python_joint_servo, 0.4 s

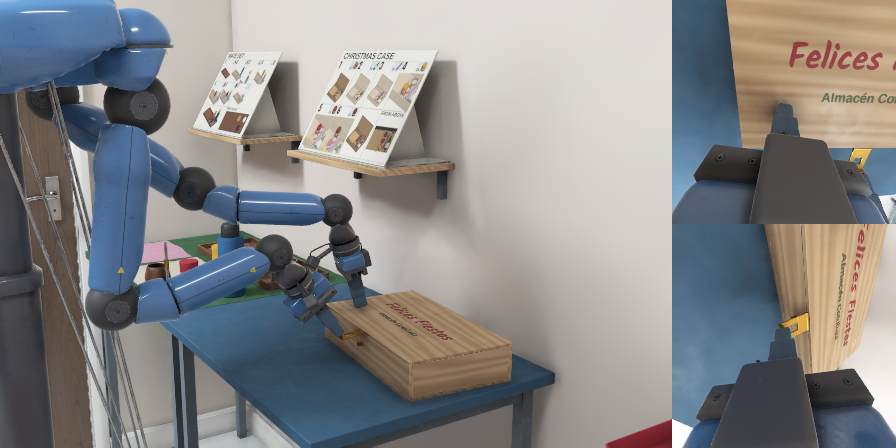R joints 13 -16 123 0 -70 -90, 450 -300 94, 58 -13 -80, 78 -18 60, 0. L joints -40 49 38 -4 -74 17, 602 -197 98, 23 -10 -97, -39 -92 0, 0. Torso joints 730. Base. Camera -522 -1535 662, 61 77 -21, 78 -62 -1
right.servo_j([0.228, -0.286, 2.153, 0.003, -1.230, -1.570])
right.gripper.move(0.000)
left.servo_j([-0.693, 0.860, 0.663, -0.073, -1.286, 0.300])
left.gripper.move(0.000)
torso.move(0.730)
base.move(0.000, 0.000, 0.000)

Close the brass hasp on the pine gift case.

right.servo_j([0.226, -0.339, 2.004, -0.002, -0.885, -1.570])
left.servo_j([-0.691, 0.865, 0.640, -0.073, -1.273, 0.300])
